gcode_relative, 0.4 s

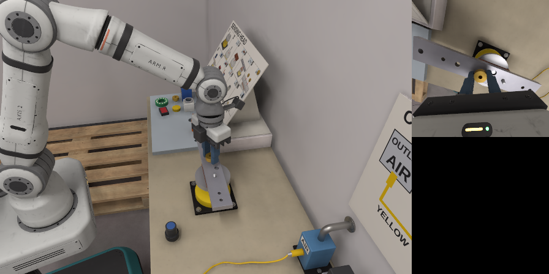R 523 -144 120, 0 0 -100, 20 -98 0, 26. Camera 267 -688 673, 32 71 -63, 91 -42 -2

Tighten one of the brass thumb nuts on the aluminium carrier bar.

G91 G1 X0.1 Y0.0 Z0.7 A0.0 B0.0 C-12.8 S41.5
